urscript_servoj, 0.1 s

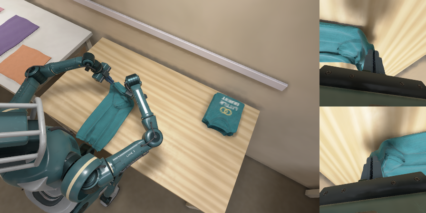R joints 80 27 -69 84 -102 92 143, 548 -96 898, 14 17 -98, -99 0 -14, 3. L joints 80 31 -72 85 -96 80 141, 556 78 902, 18 -35 -92, 98 1 19, 3. Torso joints 297. Base. Camera 111 -487 1844, 42 20 -89, 49 -87 3
servoj([1.3884, 0.4724, -1.2036, 1.4646, -1.7791, 1.6126, 2.4908]) # right
rq_move(248) # right
servoj([1.3976, 0.5360, -1.2480, 1.4896, -1.6684, 1.3890, 2.4580]) # left
rq_move(248) # left
set_torso([0.297])
set_base([0.000, 0.000, 0.0000])

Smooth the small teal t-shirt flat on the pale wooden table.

servoj([1.3959, 0.5218, -1.1812, 1.5847, -1.7830, 1.6116, 2.5468]) # right
rq_move(251) # right
servoj([1.4115, 0.5839, -1.2291, 1.6024, -1.6764, 1.3899, 2.5144]) # left
rq_move(254) # left
